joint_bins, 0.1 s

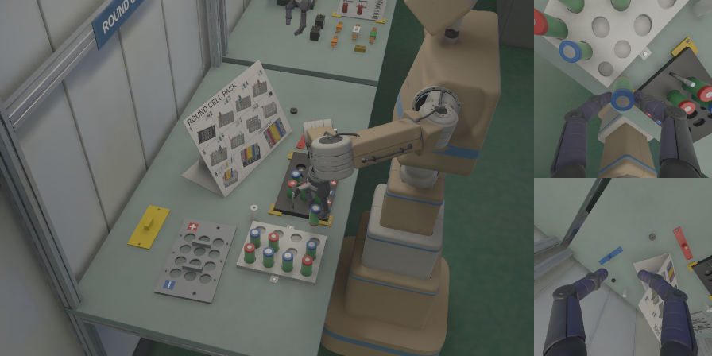R joints 125 29 -130 69 -68 27 -5, 533 -355 333, 24 -1 -97, -68 72 -17, 44, tips 0 -30 146, 0 30 147. L joints 97 46 -119 124 -66 -10 -60, 297 299 113, 0 0 -100, 71 -70 0, 26, tips 0 22 146, 0 -21 146. Torso joints 597. Base. Camera 146 1421 1369, 18 -68 -71, -96 -26 0

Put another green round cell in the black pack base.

128 128 128 129 128 128 128 88 128 128 128 128 128 128 130 111 135 123 124 135 141 23 128 128 128 128 128 128 128 128 128 128
